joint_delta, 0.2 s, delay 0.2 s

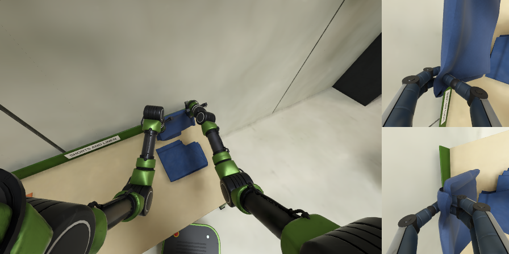R joints -20 27 70 37 -21 141, 763 77 1140, 55 34 -77, -63 -43 -64, 4, tips 0 -11 144, 12 10 145, -12 9 146. L joints -2 15 100 -1 -105 32, 656 249 1140, 68 33 -66, -55 -37 -75, 3, tips 0 3 142, 12 -14 149, -12 -20 145. Torso joints 839. Base. Head 4 53. Camera 109 7 1837, 60 5 -80, 8 -100 0

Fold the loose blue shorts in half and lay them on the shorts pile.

R500534401608559400496t500523488i500485493m500480490 L501523421482545499497t500482489i500530486m500510496 B500500500
